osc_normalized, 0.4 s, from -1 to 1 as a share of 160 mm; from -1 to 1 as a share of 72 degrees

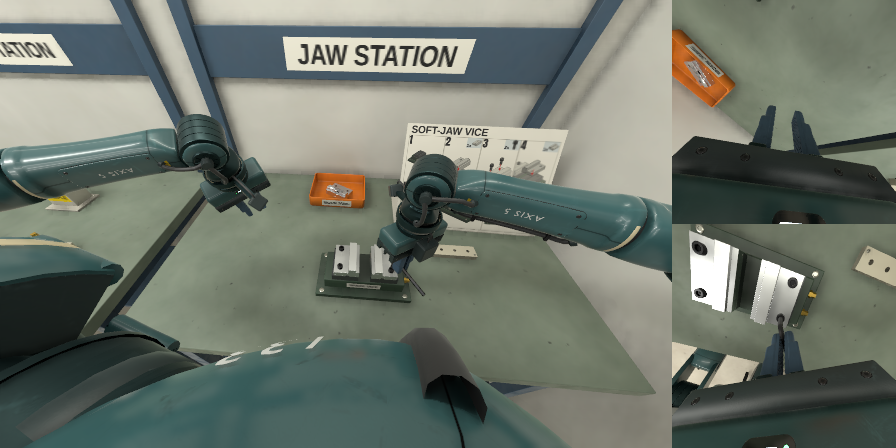R 395 -8 128, 1 -1 -100, 73 -68 1, 5. L 405 340 174, 36 11 -93, -76 61 -22, 24. Base. Head 20 46. Camera 105 28 520, 65 24 -72, 35 -94 0

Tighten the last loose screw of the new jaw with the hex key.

[0.141, 0.017, 0.114, 0.000, -0.001, 0.203, 1.00, 0.000, 0.000, 0.000, 0.000, 0.000, 0.000, 0.56, 0.000, 0.000, 0.000, 0.000, 0.000]
